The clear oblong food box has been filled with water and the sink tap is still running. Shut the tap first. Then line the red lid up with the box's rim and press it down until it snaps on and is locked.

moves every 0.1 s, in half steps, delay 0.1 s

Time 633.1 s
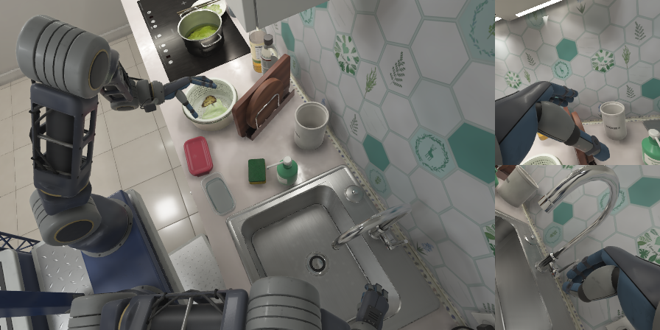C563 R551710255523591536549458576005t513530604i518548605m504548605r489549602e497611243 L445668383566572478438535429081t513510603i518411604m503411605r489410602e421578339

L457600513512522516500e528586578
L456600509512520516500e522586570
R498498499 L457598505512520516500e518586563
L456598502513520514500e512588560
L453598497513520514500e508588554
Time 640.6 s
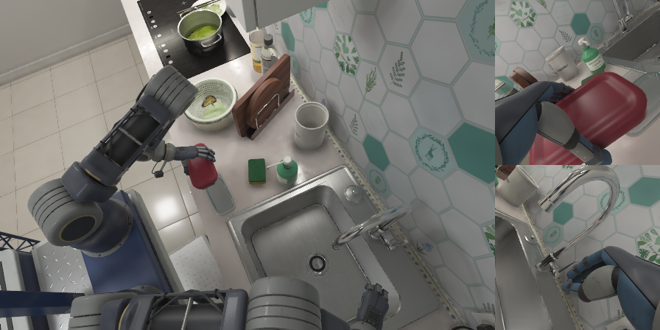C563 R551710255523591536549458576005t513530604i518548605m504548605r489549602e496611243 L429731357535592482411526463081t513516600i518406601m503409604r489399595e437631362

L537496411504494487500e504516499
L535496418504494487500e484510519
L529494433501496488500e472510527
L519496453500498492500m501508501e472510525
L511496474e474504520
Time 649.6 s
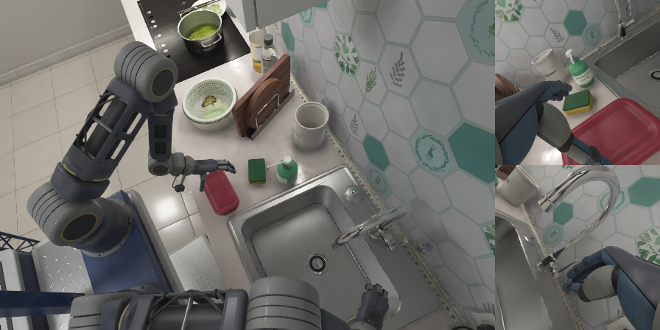C563 R551710255523591536549458576005t513530604i518548605m504548605r489549602e496611243 L446723344528592473412513454081t513524595i517397596m504397597r490396594e430607359

hold
L498496501
hold
hold
hold
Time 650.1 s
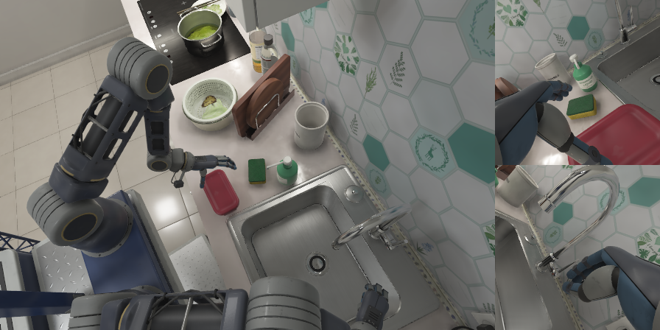C563 R551710255523591536549458576005t513530604i518548605m504548605r489549602e496611243 L447722345529592473412514455081t513524595i517397596m504397597r490396594e429606359

hold
hold
hold
hold
hold
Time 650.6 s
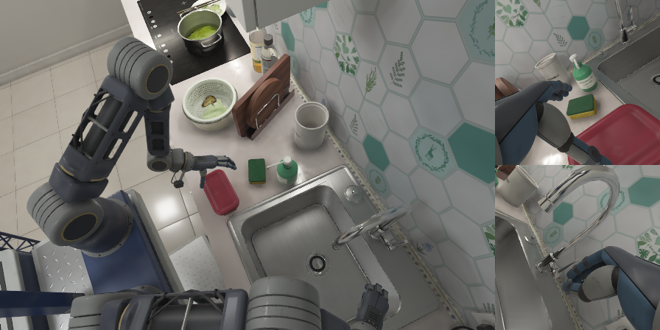C563 R551710255523591536549458576005t513530604i518548605m504548605r489549602e496611243 L447722345529592473412514455081t513524595i517397596m504397597r490396594e429606359

hold
hold
hold
hold
hold
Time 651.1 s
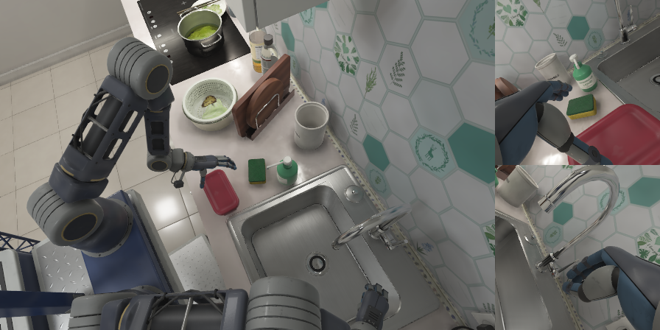C563 R551710255523591536549458576005t513530604i518548605m504548605r489549602e496611243 L447722345529592473412514455081t513524595i517397596m504397597r490396594e429606359

hold
hold
hold
hold
hold
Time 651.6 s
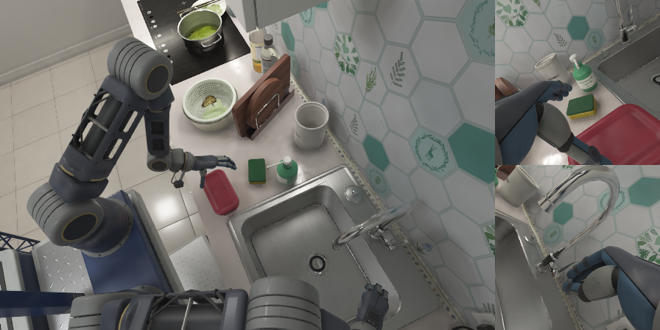C563 R551710255523591536549458576005t513530604i518548605m504548605r489549602e496611243 L447722345529592473412514455081t513524595i517397596m504397597r490396594e429606359

done
